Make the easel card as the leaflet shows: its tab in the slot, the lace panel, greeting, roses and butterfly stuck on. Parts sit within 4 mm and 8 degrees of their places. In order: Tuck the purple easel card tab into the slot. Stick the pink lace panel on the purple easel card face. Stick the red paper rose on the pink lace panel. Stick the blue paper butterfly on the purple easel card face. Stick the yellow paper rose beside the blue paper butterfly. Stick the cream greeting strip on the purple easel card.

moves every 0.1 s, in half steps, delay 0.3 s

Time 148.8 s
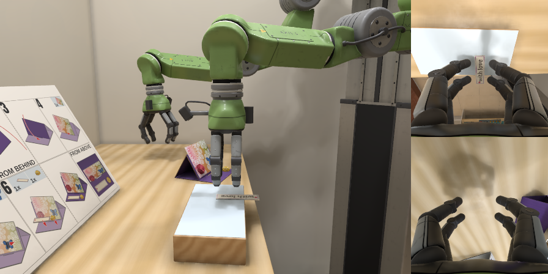C510 R462546508508600497592491461060t518462646i518538647m482538647r482462647e534483517 L513543394501600500510500600032t518524646i518476647m482476646r482524647e585475419

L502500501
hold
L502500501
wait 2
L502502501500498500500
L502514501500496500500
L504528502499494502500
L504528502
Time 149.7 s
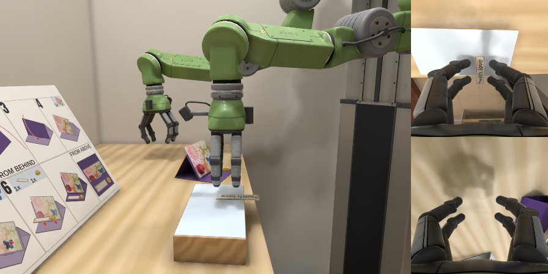C510 R462546508508600497592491461060t518462646i518538647m482538647r482462647e534483517 L512543394500600500510500600032t518524646i518476647m482476646r482524647e585475419

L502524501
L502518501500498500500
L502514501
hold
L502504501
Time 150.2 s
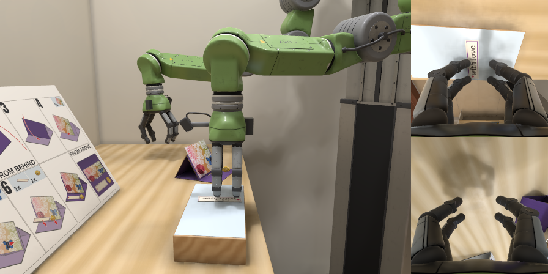C510 R462546508508600497592491461060t518462646i518538647m482538647r482462647e534483517 L512549395500600500507500600032t518524646i518476647m482476646r482524647e585477419

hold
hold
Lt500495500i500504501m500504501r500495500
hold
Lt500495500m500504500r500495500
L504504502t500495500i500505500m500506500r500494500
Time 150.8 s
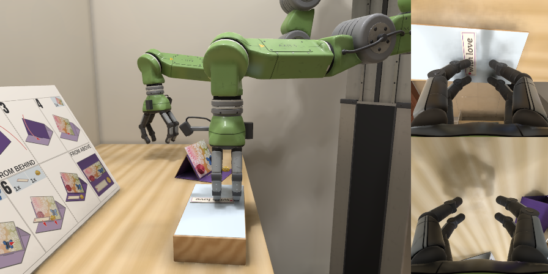C510 R462546508508600497592491461060t518462646i518538647m482538647r482462647e534483517 L512551395500600499506501600032t518524646i518477646m482476646r482524647e585478419

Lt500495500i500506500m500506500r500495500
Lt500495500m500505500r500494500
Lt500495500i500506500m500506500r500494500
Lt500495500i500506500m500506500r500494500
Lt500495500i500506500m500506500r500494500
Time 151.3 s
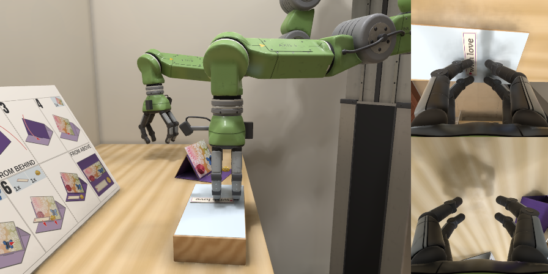C510 R462546508508600497592491461060t518462646i518538647m482538647r482462647e534483517 L512551394500600499506501600019t518516646i518481647m482482647r482516647e585478419

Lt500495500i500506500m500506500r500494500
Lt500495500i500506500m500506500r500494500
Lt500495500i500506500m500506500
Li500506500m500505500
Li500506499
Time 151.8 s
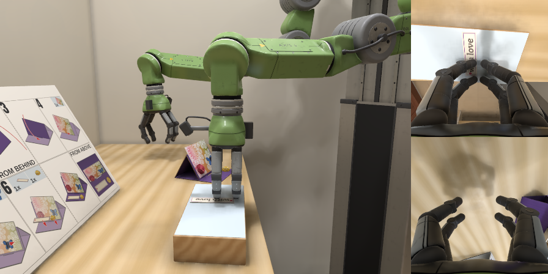C510 R462546508508600497592491461060t518462646i518538647m482538647r482462647e534483517 L512551394500600499506501600005t518508646i518488647m482490647r482508647e585478419

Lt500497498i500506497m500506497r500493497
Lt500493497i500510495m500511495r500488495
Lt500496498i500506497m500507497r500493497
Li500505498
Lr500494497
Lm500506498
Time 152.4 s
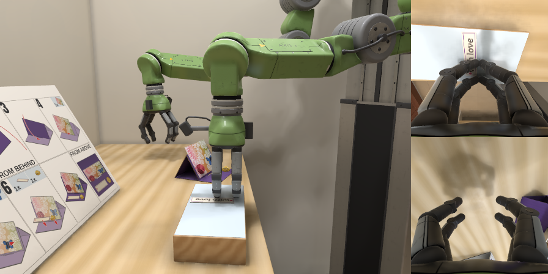C510 R462546508508600497592491461060t518462646i518538647m482538647r482462647e534483517 L512551394500600499506501600000t518505646i518493646m482493647r482505647e585478419

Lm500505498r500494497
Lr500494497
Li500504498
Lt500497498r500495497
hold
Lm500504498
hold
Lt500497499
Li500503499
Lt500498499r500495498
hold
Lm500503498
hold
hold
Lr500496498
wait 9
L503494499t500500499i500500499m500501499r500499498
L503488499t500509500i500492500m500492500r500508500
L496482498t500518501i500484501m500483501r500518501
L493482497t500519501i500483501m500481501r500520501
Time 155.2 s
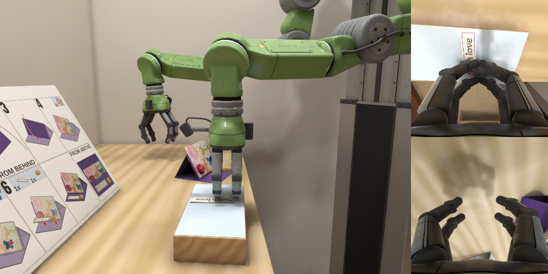C510 R462546508508600497592491461060t518462646i518538647m482538647r482462647e534483517 L512551395500600500506500600000t518506646i518493646m482493646r482506646e585478419

L483484495t500512500m500487501r500514501
L475490492
L470492489i500498500
L470494489r500500499
L472494490501498503500t500499500m500501500r500499500
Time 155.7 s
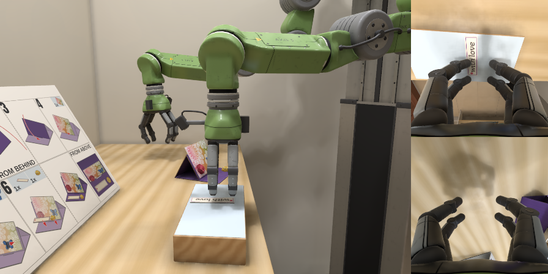C510 R462546508508600497592491461060t518462646i518538647m482538647r482462647e534483517 L510547394500600500506500600033t518525647i518476647m482475647r482525647e583476419

L475494492i500501500
L482494492
L485496494m500501500r500499500
L493496497500500500500
L498498499
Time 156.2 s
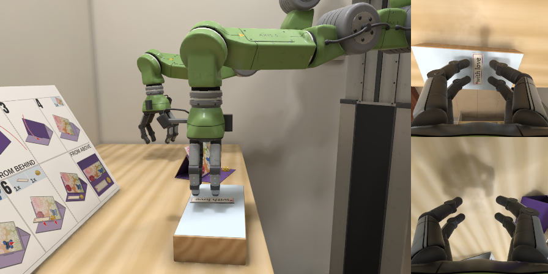C510 R462546508508600497592491461060t518462646i518538647m482538647r482462647e534483517 L502546391500600500505500600034t518525646i518475647m482475647r482525647e575473416

hold
hold
L503506499
L502512501
L502516501
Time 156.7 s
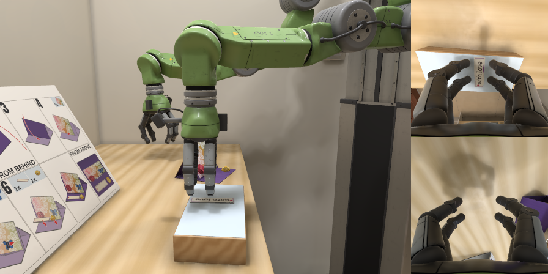C510 R462546508508600497592491461060t518462646i518538647m482538647r482462647e534483517 L500546390500600500505500600033t518524646i518476647m482476647r482524647e573472415

L502516501
L502516501
L503514499497500501500
hold
L502502501
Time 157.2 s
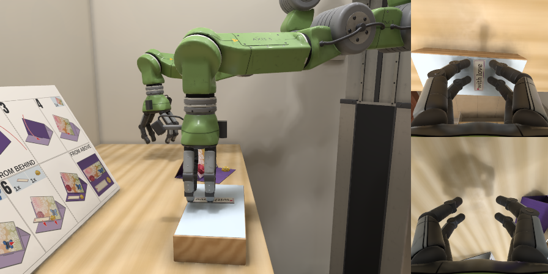C510 R462546508508600497592491461060t518462646i518538647m482538647r482462647e534483517 L500550391500600501505499600033t518524646i518476647m482476647r482524647e572473415

hold
hold
Lt500496500i500505500m500505500r500495500
hold
Lt500496500i500505500m500505500
Lt500496500i500505500m500505500r500495500
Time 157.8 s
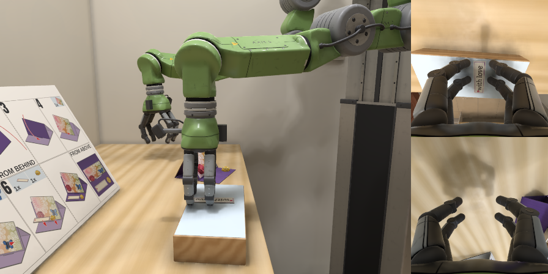C510 R462546508508600497592491461060t518462646i518538647m482538647r482462647e534483517 L500551391500600499505501600033t518524646i518476647m482476647r482524646e572474415

Lt500496500i500505500m500505500r500495500
Lt500496500i500505500m500505500
L504502500t500496500i500505500m500505500r500495500
Lt500496500i500505500m500505500r500496500
Lt500496500i500505500m500505500r500496500
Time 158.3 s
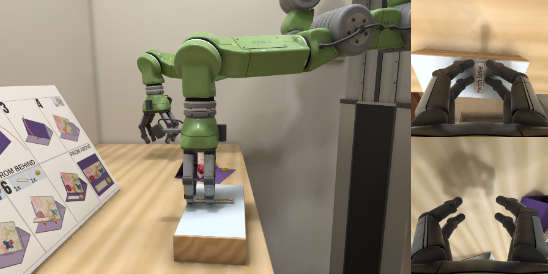C510 R462546508508600497592491461060t518462646i518538647m482538647r482462647e534483517 L500551391500600499505501600018t518517646i518483647m482483647r482517646e572474415

Lt500496500i500506500m500505500r500495500
Lt500496501i500506500m500506500r500495500
Lt500496501i500501500m500503500r500499500
Lt500499499i500505498m500504498r500496498
Lt500496497i500510495m500509496r500491496
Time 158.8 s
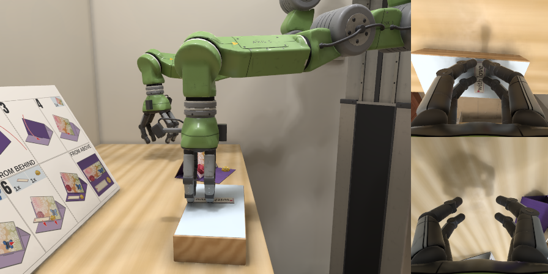C510 R462546508508600497592491461060t518462646i518538647m482538647r482462647e534483517 L500551390500600499505501600008t518512646i518488648m482487647r482514647e572474415

Lt500492495i500515493m500514493r500486494
Lt500491496i500516493m500515493r500484494
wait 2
L504500502
L504496502
L504490502
L504482502
L504476502
L504474506500504500500
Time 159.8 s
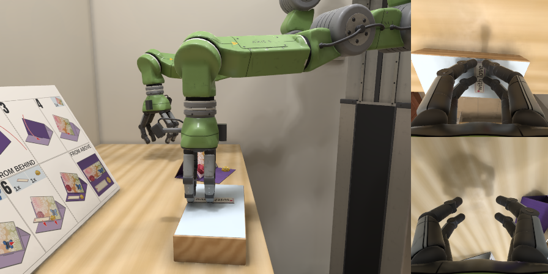C510 R462546508508600497592491461060t518462646i518538647m482538647r482462647e534483517 L500551390500600499505501600008t518512647i518488647m482488647r482514647e572474415

L505478518500512500500
L507480529500522500500
L510484542502530501500
L512484549502536501500
L513486551501538498500
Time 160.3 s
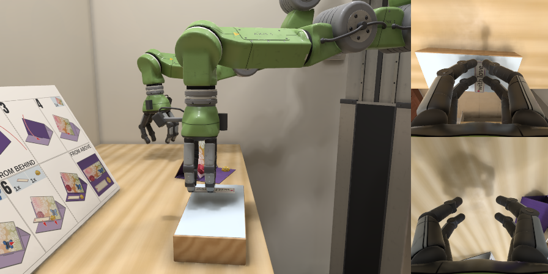C510 R462546508508600497592491461060t518462646i518538647m482538647r482462647e534483517 L500545392499600499509501600008t518512647i518488647m482488647r482514647e574473416

L512484553501538498500
L512486553500538500500
L513486551500538500500
L513486551501538498500
L513486551501538498500
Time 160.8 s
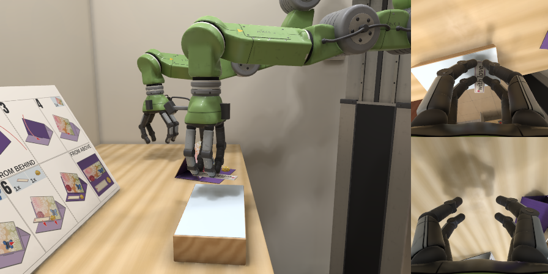C510 R462546508508600497592491461060t518462646i518538647m482538647r482462647e534483517 L502542405499600500539500592008t518512647i518488647m482488647r482514647e578473422

L511490550500538500500
L513494551500538500500
L512498553503538499500
L510500552503538499500
L511502550500538500500
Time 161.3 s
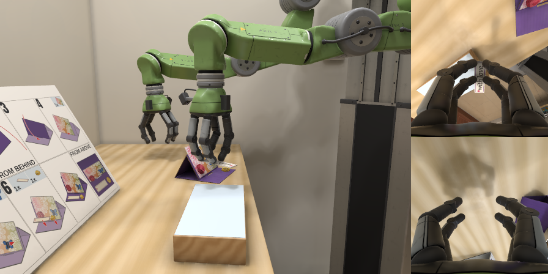C510 R462546508508600497592491461060t518462646i518538647m482538647r482462647e534483517 L505538418499600499568501573008t518512647i518488647m482488647r482514647e582474427

L513506551500538500500
L513510551500538500500
L513516551502538501500
L513520551502538501500
L513520551500538500500
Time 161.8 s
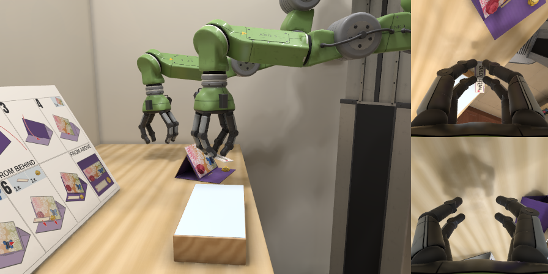C510 R462546508508600497592491461060t518462646i518538647m482538647r482462647e534483517 L507539432500600500589501546008t518512647i518488647m482488647r482514647e585475432

L513522551500538500500
L513526551500538500500
L511526550502538501500
L513526551502538501500
L513524551502538501500
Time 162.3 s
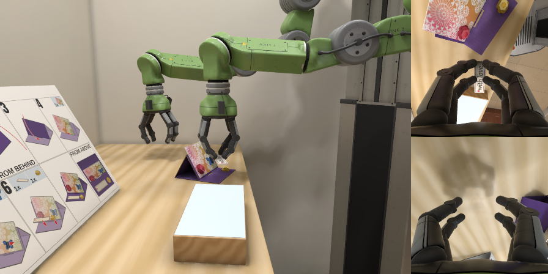C510 R462546508508600497592491461060t518462646i518538647m482538647r482462647e534483517 L510544446500600500599500512008t518512647i518488647m482488647r482514647e587478436

L511524550500538500500
L512522544500534500500
L509520539502528501500
L507514529502520501500
L505510518500514500500
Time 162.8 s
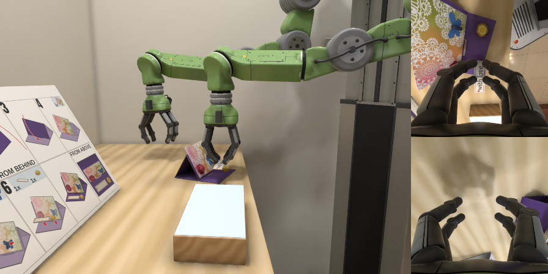C510 R462546508508600497592491461060t518462646i518538647m482538647r482462647e534483517 L512551459500600500597500478008t518512647i518488647m482488647r482514647e587481440

L505504509500508500500
hold
L503498499502500501500
hold
L503502499
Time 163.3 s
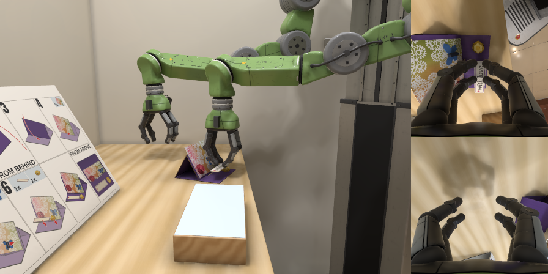C510 R462546508508600497592491461060t518462646i518538647m482538647r482462647e534483517 L513555466500600500592500461008t518512647i518488647m482488647r482514647e586483443

L498514499
L494528499500498500500
L494528499
L498522499
L501514498499500502500
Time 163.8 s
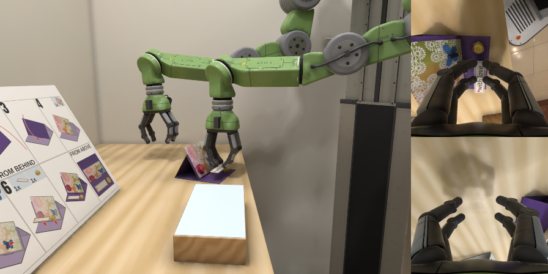C510 R462546508508600497592491461060t518462646i518538647m482538647r482462647e534483517 L513556466500600501592500461008t518512647i518488647m482488647r482514647e586483443

L503510497
L503504499
hold
hold
hold
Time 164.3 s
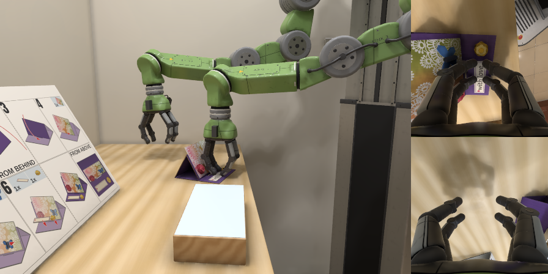C510 R462546508508600497592491461060t518462646i518538647m482538647r482462647e534483517 L512561466500600500592500462008t518512647i518488647m482488647r482514647e585485443

L501500498
hold
hold
hold
L503498499
hold
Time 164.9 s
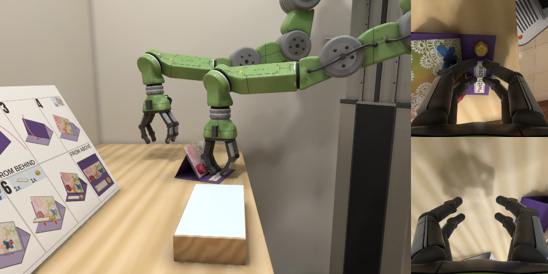C510 R462546508508600497592491461060t518462646i518538647m482538647r482462647e534483517 L512561466500600500592500462008t518512647i518488647m482488647r482514647e584485443

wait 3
Lt500492496i500514493m500514494r500486494
Lt500497498i500507496m500507496r500492496
Lt500502500i500499499m500499499r500499499
Lt500504500i500496499m500496499r500501499
Li500496500m500496500
hold
L503500499
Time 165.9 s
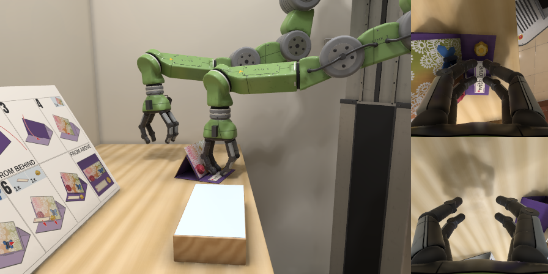C510 R462546508508600497592491461060t518462646i518538647m482538647r482462647e534483517 L512561466500600500592500462009t518513646i518488646m482488646r482515647e584485443

L504502500
L504498500
L504492500
L504488495
L508490486
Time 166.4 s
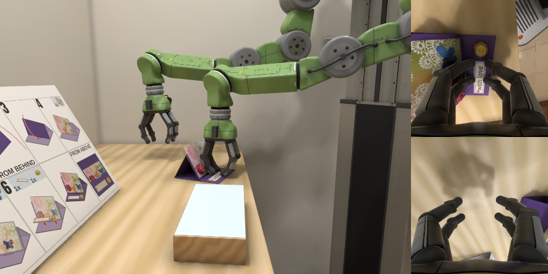C510 R462546508508600497592491461060t518462646i518538647m482538647r482462647e534483517 L512562466500600500592500462015t518516646i518485646m482484646r482515646e584485443

L510494476
L510498472
L510502476
L506506485
L504510495
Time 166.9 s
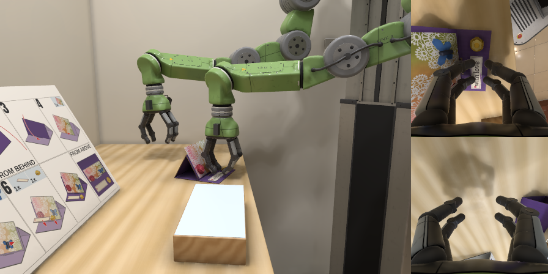C510 R462546508508600497592491461060t518462646i518538647m482538647r482462647e534483517 L513560463500600500592500462015t518516646i518485646m482484646r482515646e586485442

L503510499
L502506501
L503506499
Lm500499501
Li500498501
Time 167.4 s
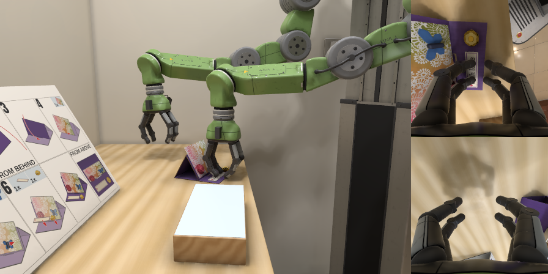C510 R462546508508600497592491461060t518462646i518538647m482538647r482462647e534483517 L514561461500600500592500462014t518516646i518486646m482485646r482515646e588486441

Lm500498501
Li500497502m500497502
hold
L506498496t500506500i500489502m500489502r500506500
L508486492t500512500i500482501m500482501r500512500
L509466480t500516500i500474500m500474500r500517500
L509446463t500518500i500479499m500479499r500519500
L512434451t500516500i500485499m500485499r500518500
L513430445t500511500i500493500m500493500
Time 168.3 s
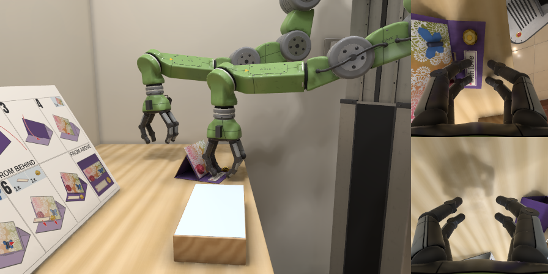C510 R462546508508600497592491461060t518462646i518538647m482538647r482462647e534483517 L514560460500600500592500462033t518524647i518475647m482475647r482522646e588486440

L512436451i500498500
L509452463
L506470476
L503486488m500501500
hold
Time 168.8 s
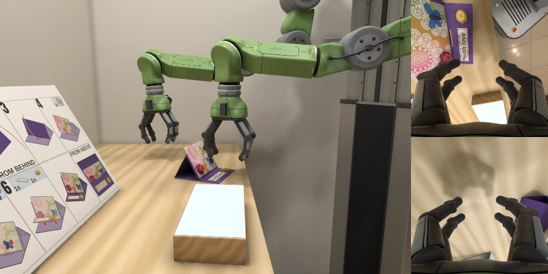C510 R462546508508600497592491461060t518462646i518538647m482538647r482462647e534483517 L517544448499600500592501462070t518542647i518457647m482456647r482542646e593481436

hold
hold
hold
hold
hold
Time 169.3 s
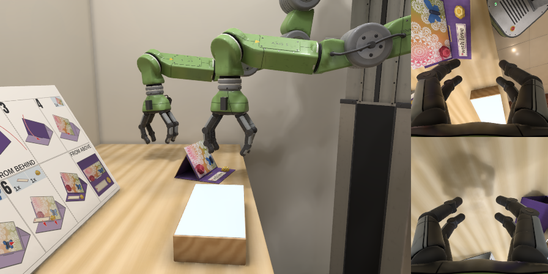C510 R462546508508600497592491461060t518462646i518538647m482538647r482462647e534483517 L517541446500600500592500462070t518543647i518457647m482457647r482543646e594479435

hold
hold
hold
hold
hold
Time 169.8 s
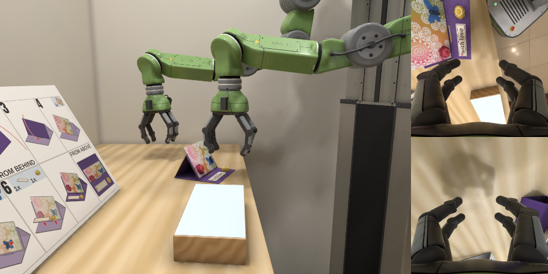C510 R462546508508600497592491461060t518462646i518538647m482538647r482462647e534483517 L517541446500600500592500462070t518543647i518457647m482457647r482543646e594479435

done
